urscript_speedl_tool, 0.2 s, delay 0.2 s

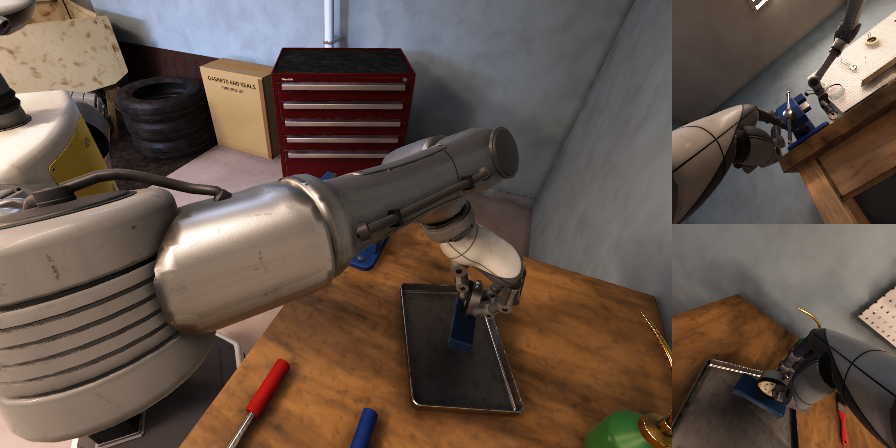R 217 419 319, 5 100 2, 92 -3 -39, 10, tips 16 36 134, 24 63 136, 7 63 136, -11 56 131. L -160 645 739, 86 26 -44, -23 97 12, 0, tips 27 -85 102, 31 -119 131, 6 -44 70, -11 -41 63. Camera 1451, 0 65 76, 100 -1 0

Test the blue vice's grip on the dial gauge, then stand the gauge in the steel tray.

speedl(in_tool([-0.005, -0.002, 0.095, 0.02, -0.02, 0.00]), a=5) # right
rq_move(255) # right
set_thumb([0.000, 0.000, 0.000]) # right
set_index([0.000, 0.000, 0.000]) # right
set_middle([0.000, 0.000, 0.000]) # right
set_ring([0.000, 0.000, 0.000]) # right
speedl(in_tool([0.000, 0.000, 0.000, 0.00, 0.00, 0.00]), a=5) # left
rq_move(255) # left
set_thumb([0.000, 0.000, 0.000]) # left
set_index([0.000, 0.000, 0.000]) # left
set_middle([0.000, 0.000, 0.000]) # left
set_ring([0.000, 0.000, 0.000]) # left
